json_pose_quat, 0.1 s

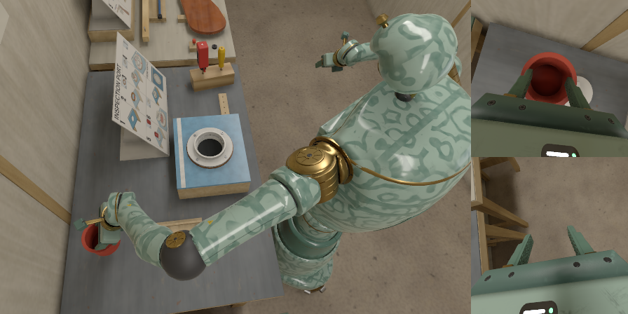R 433 -381 168, 51 -28 -82, -49 -87 -1, 68. L 354 701 137, 22 48 -85, 89 -45 -3, 64. Base. Camera -59 591 1091, 35 -36 -87, -62 -78 7
{"right": {"position": [0.433, -0.381, 0.168], "rotation": [0.074, 0.921, -0.244, 0.295], "gripper": 0.068}, "left": {"position": [0.354, 0.701, 0.137], "rotation": [0.155, -0.822, -0.499, -0.226], "gripper": 0.064}, "base": [0.000, 0.000, 0.000]}

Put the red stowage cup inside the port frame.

{"left": {"position": [0.363, 0.653, 0.156], "rotation": [0.139, -0.851, -0.452, -0.229], "gripper": 0.075}}
